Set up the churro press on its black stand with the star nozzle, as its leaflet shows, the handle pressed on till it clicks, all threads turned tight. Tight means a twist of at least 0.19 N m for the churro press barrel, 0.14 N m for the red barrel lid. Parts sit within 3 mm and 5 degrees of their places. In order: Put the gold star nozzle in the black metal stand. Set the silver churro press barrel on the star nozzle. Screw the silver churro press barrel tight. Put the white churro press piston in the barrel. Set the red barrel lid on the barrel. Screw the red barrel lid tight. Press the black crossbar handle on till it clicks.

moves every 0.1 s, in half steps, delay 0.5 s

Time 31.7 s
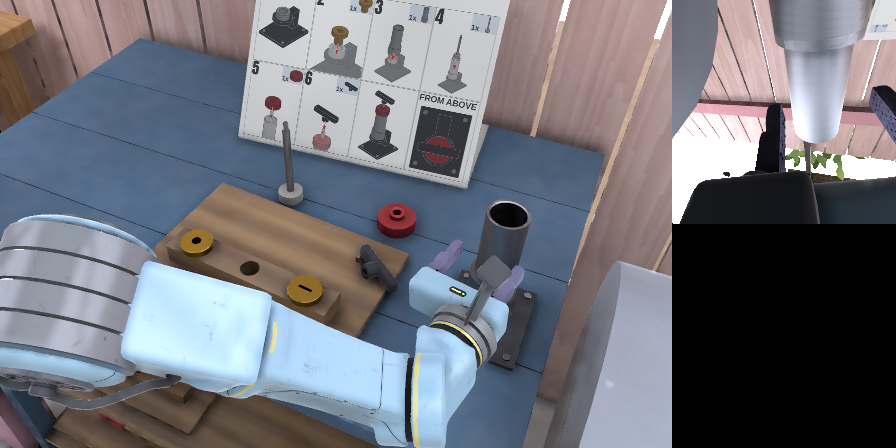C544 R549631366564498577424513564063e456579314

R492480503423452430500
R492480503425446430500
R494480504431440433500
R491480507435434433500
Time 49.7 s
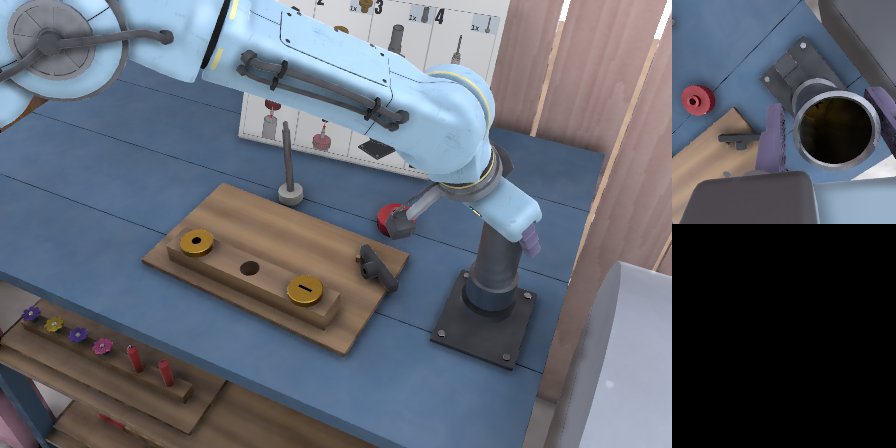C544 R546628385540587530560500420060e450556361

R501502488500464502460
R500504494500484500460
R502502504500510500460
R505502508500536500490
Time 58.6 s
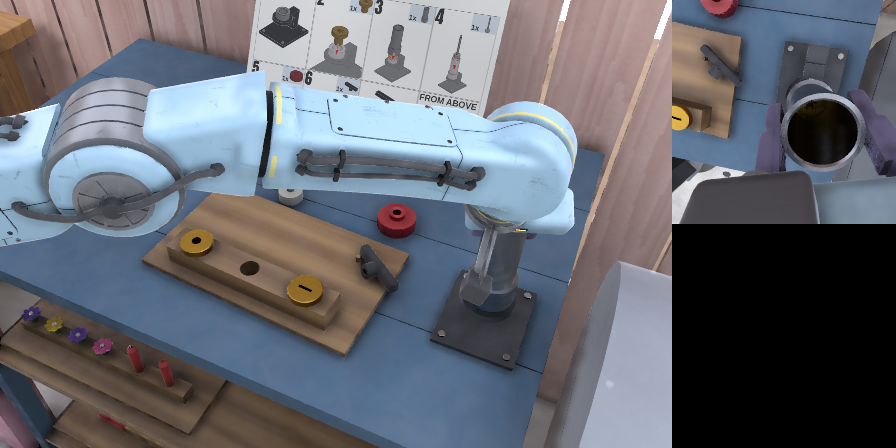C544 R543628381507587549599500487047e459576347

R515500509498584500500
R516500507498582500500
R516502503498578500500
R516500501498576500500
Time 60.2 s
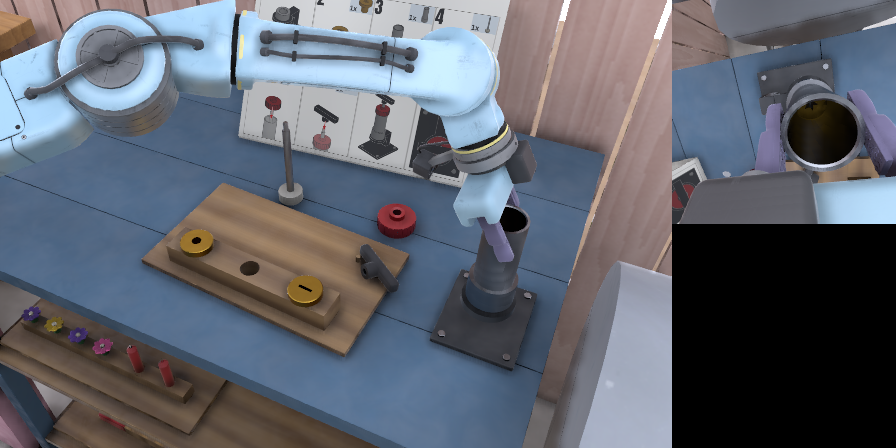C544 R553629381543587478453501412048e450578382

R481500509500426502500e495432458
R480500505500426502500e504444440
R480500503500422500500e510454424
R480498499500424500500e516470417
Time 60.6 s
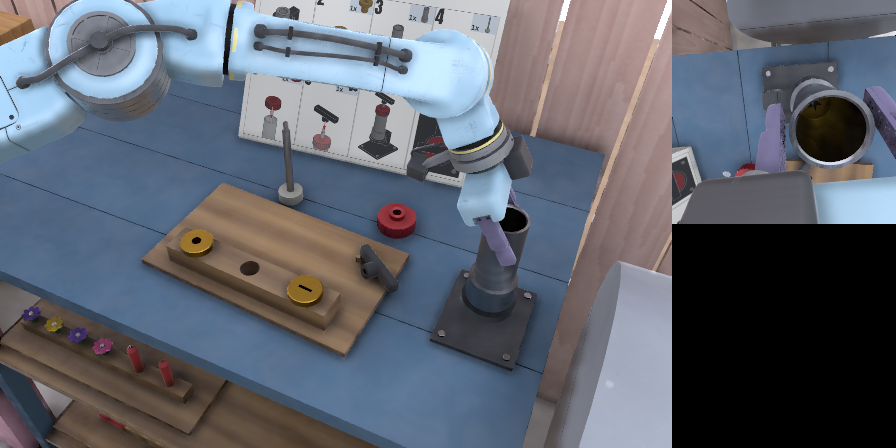C544 R553629383548587487473500404060e449575383

R480498495500422500500e520488415
R481498491502418502500
R481500487502416502500
R485502485500424500500
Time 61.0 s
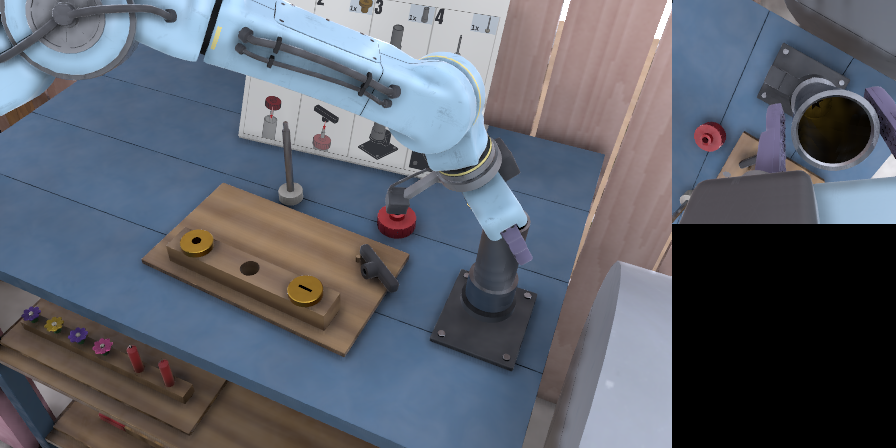C544 R548629385547587517535500406060e448558371

R491502485500440500500
R495500488500450502500
R497502486500452502460
R499502488502464502460
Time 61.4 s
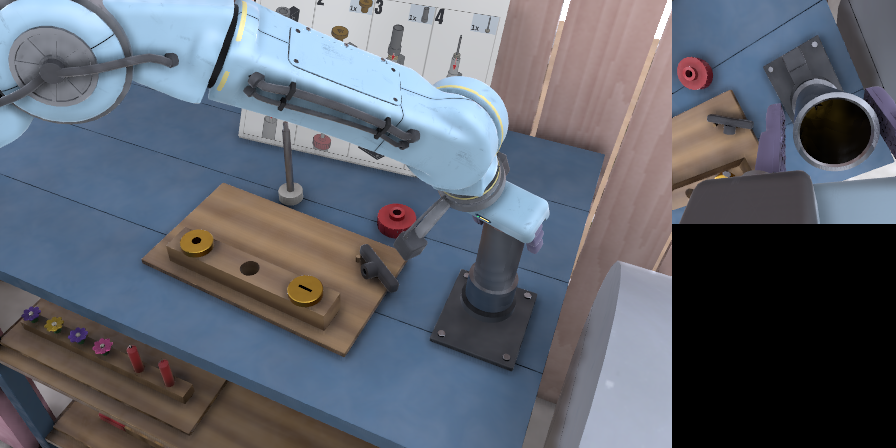C544 R544629384528587541582500443060e453559354

R502502494502484502460
R504500504500510500460
R505500508500536500490
R507500511500550500490
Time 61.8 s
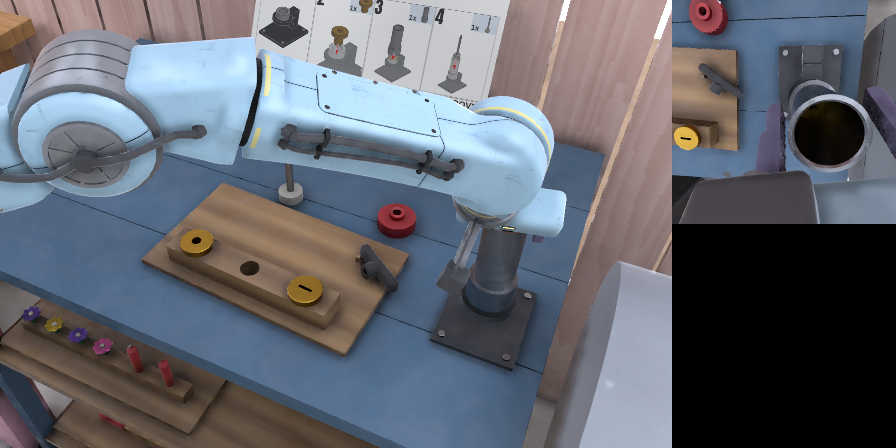C544 R542629381510587549598499482058e457571348

R509500511500554500490
R511500513498560500500
R513500513498574500500
R517500511498582500500
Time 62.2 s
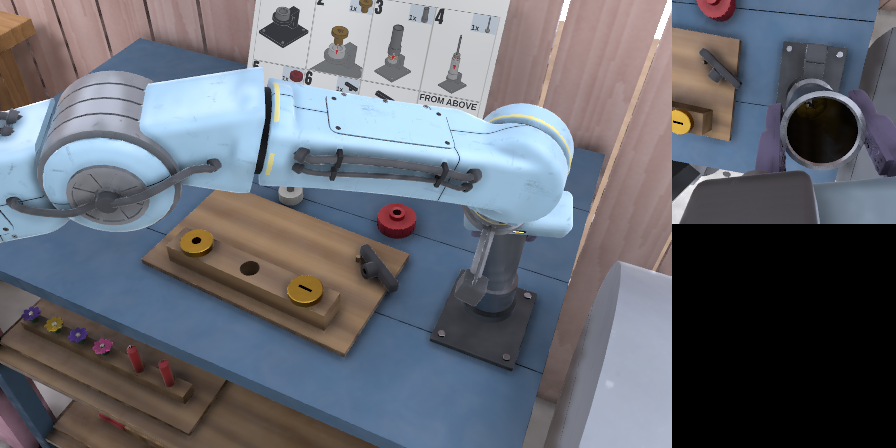C544 R543629381509587549598500482048e458575347

R517500509498582500500
R518500505498580500500
R518500503498580500500
R518500501498580500500
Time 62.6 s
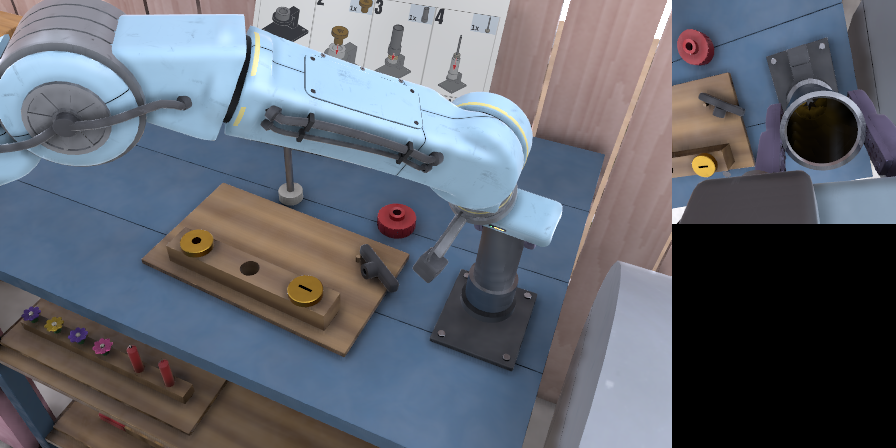C544 R545629383532586539577500436047e453559354

R518498497498578500500
R516498497498572500500
R514498497498560498500
R512496497496550498500
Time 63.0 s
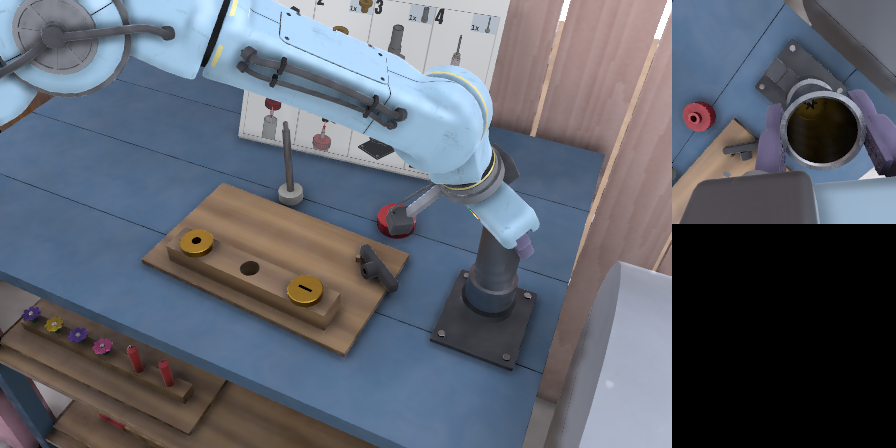C544 R549629383548587514527501404047e448558371

R510496497496546498500
R510496497496544498512
R506496502496522498500
R503496508496490498500
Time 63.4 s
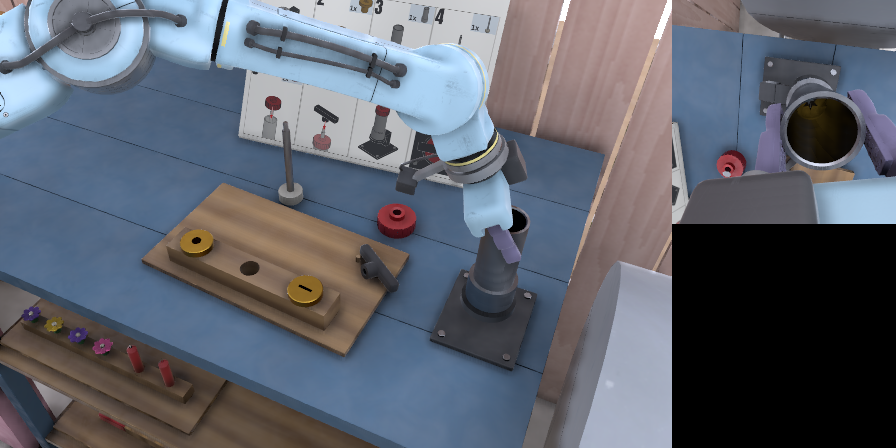C544 R552629382548587491480501402047e447567381

R495500510498460500500
R489500511500440500500e472428522
R483500513500432500500
R481500511500426500500
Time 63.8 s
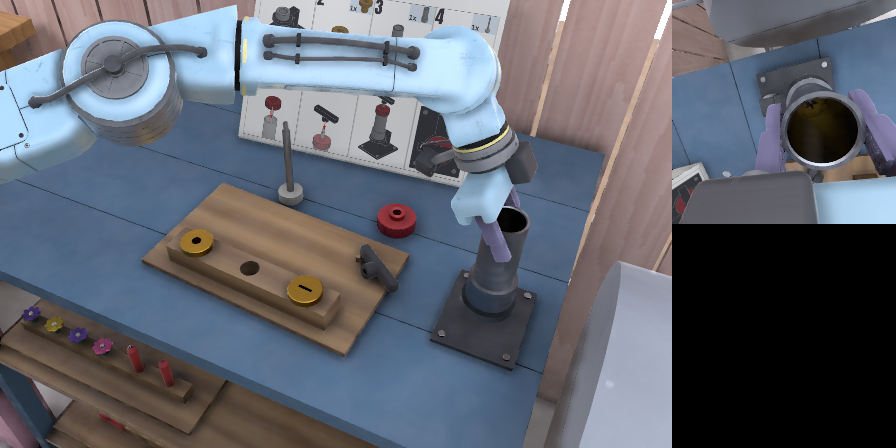C544 R554629382543587476450501413051e451580381

R480500505500424500500
R480500503500422500500
R480498501500424500500
R480498497500422500500
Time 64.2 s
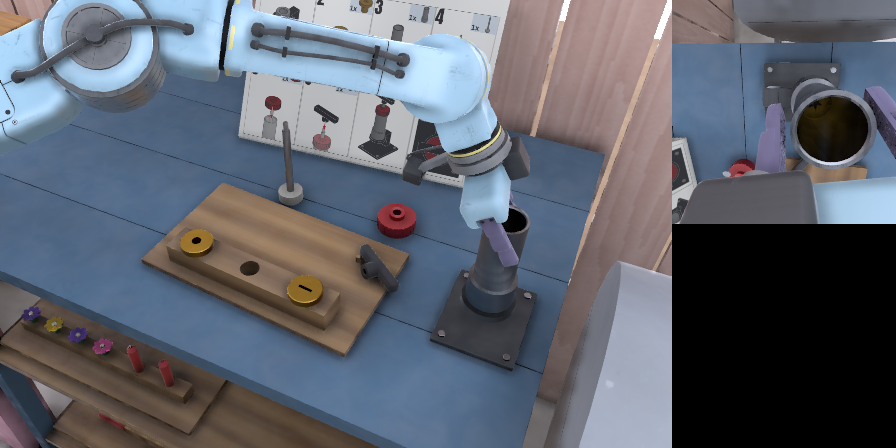C544 R552629384549587491481500402060e448573383

R480500493500420502500
R481500489500416502500
R483500487502420502500
R489500485502436502500
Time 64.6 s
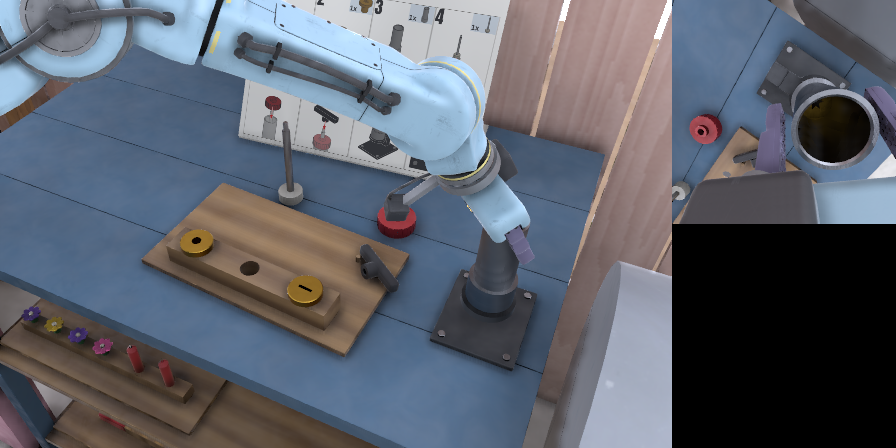C544 R548629385547587518536500407060e448558373

R493502485500448502500
R497502488500452502500
R499502488502456500460
R501502492500474500460
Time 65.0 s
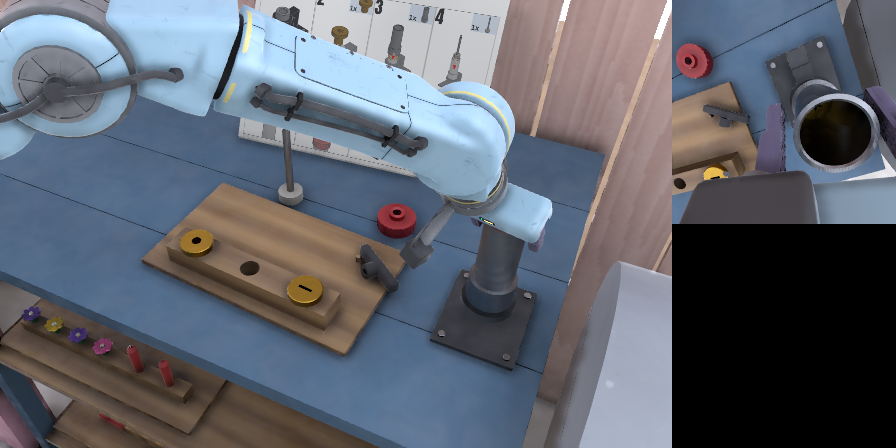C544 R544629384528587541583499444060e452558355

R502500498500498500460
R504500506500524500460
R505500508500542500490
R507500511500552500490
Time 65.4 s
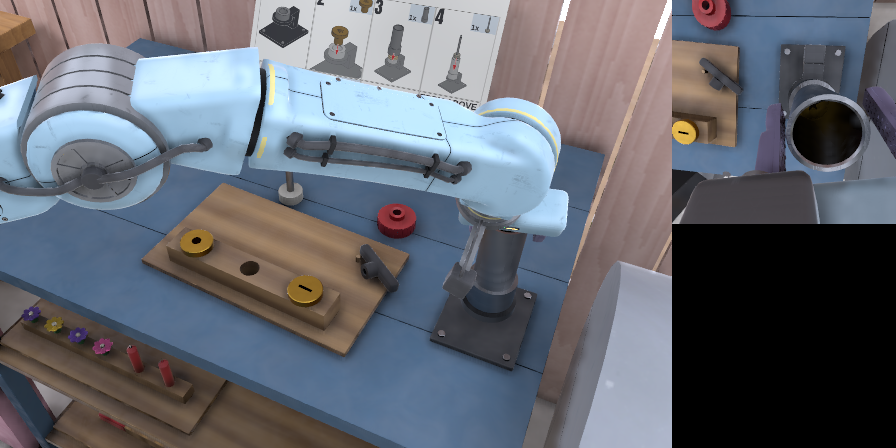C544 R542629381508587549599500485059e458573347

R509500511500556500490
R511500511500568500500e473446546
R515500511498580500500
R517500509498584500500
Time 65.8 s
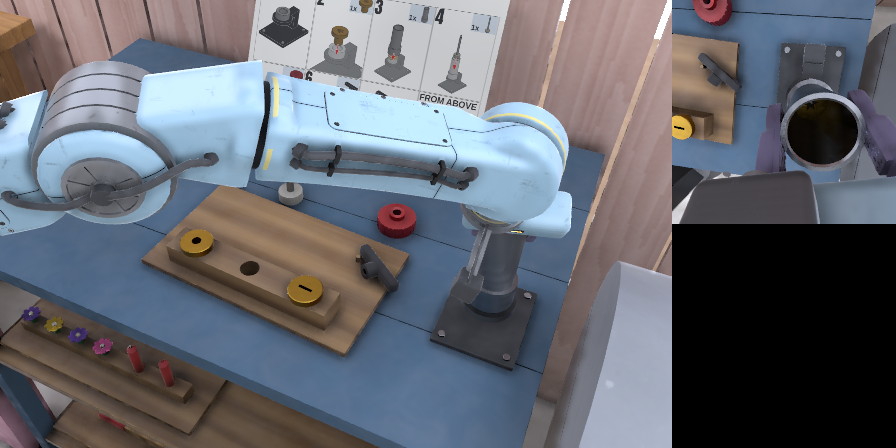C544 R543629381514587548596500473047e457569348

R518500507498582500500
R516500503498578500500
R516500501498578500500
R516500499498578500500
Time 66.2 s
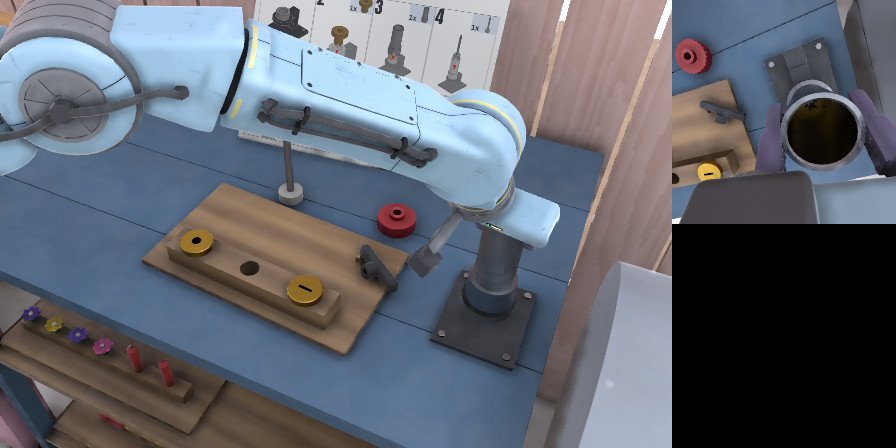C544 R545629383532586539577500436047e453560353

R516498497498578500500
R512498497498566498500
R510496497498552498500
R508496497496546498500
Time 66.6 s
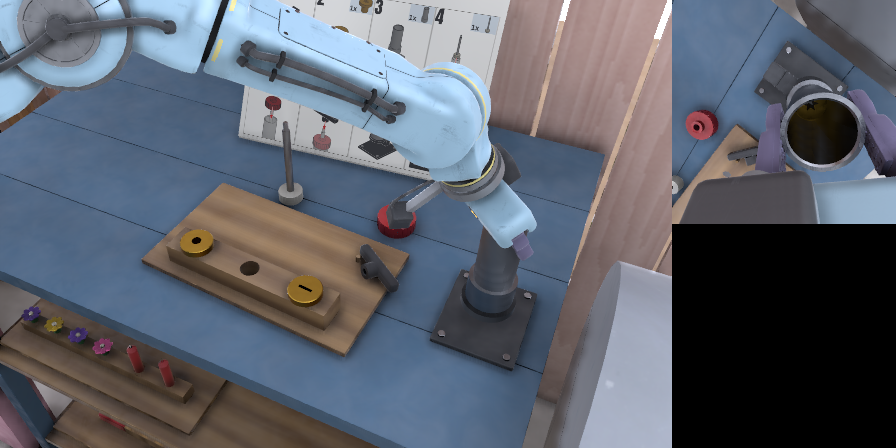C544 R549629384548587514528501404047e448557369

R508496497496546498500
R508496499496538498512
R504496506496508498500
R497498512498474498500
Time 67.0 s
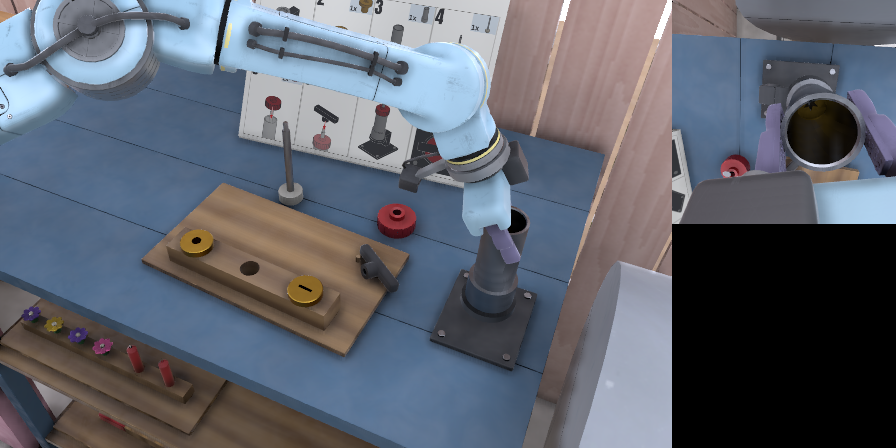C544 R552629382548587489476501403047e447569382

R491500511500450500500
R487500511498436500500
R483502511498428500500
R479500509500424500500e495428458
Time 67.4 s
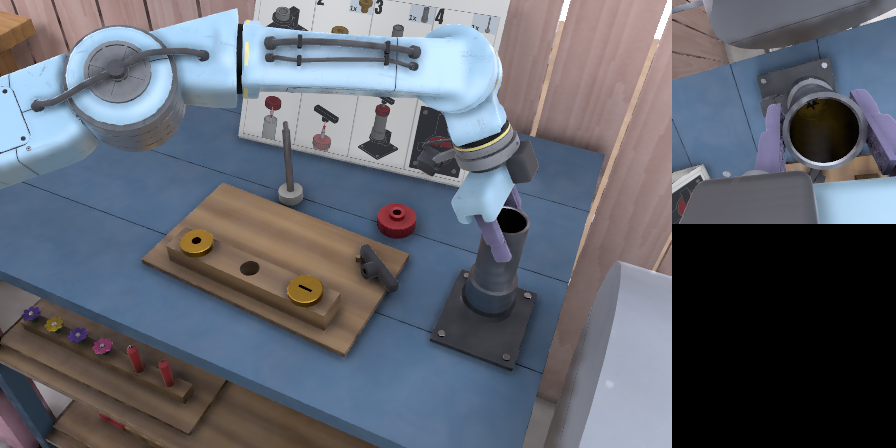C544 R554629382543587476450500413053e451581380

R480500505500424502500e505444436
R480500503500424502500e512456421
R480498499502424500500e516472415
R480498495502422500500e520490413
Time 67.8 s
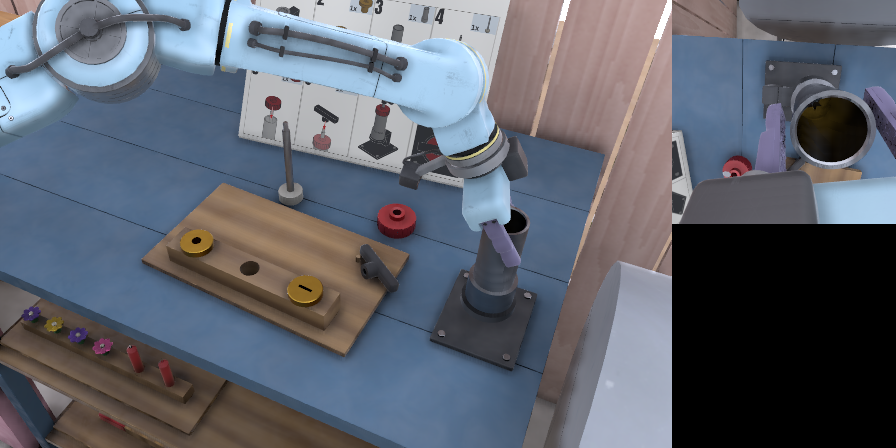C544 R552629384549587494487500401060e448570383

R481500491500418502500
R483500487500416502500
R487500483502428500500
R491500483502442502500
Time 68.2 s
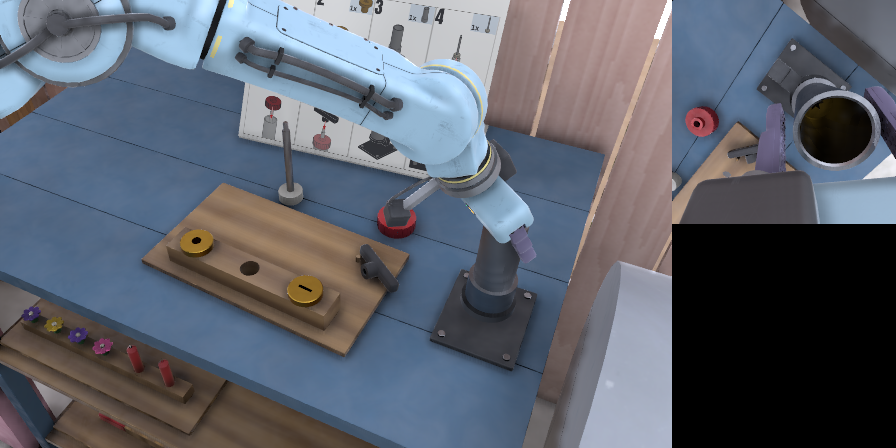C544 R548629385545587521543500410060e448557370

R493500485500450502500
R497502488500452502460
R499502490500464500460
R502504494500484500460
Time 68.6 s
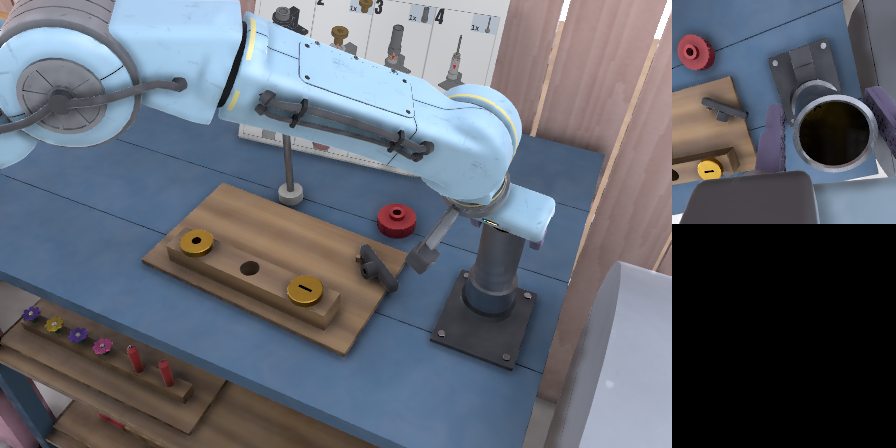C544 R543629384525587543587499450060e453559354

R502500500500498500460
R500500500500500500490
R500500500500500500490
R500500500500500500490
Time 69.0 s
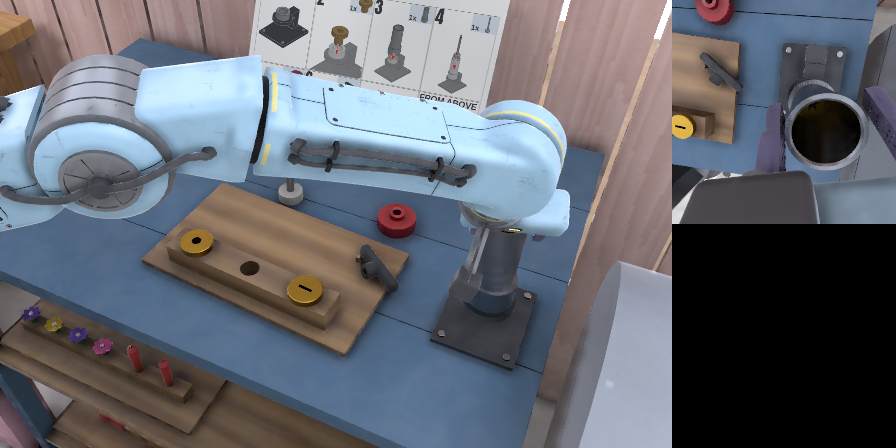C544 R542629381507587549599500488051e458574347

hold
hold
R504500506500522500500
R505500510500544500500
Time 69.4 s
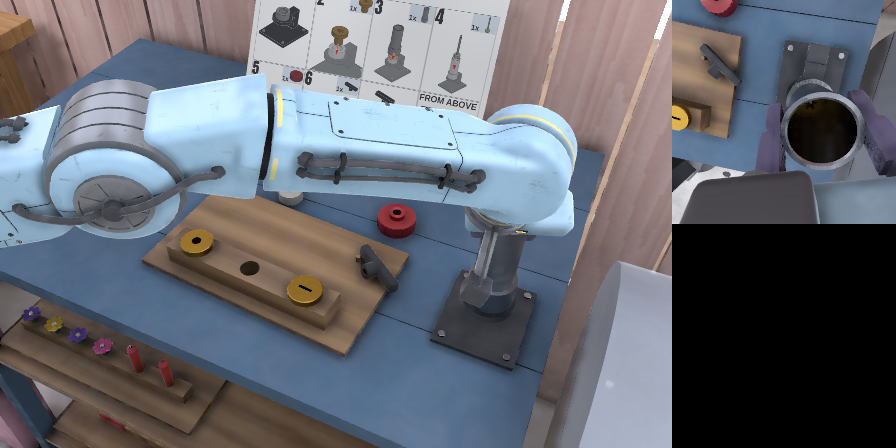C544 R543629380506587549599500489047e459576347

R507500511500552500500e476430522
R509500511500554500500
R511500511498566500500
R515500511498578500500
R517500509498582500500
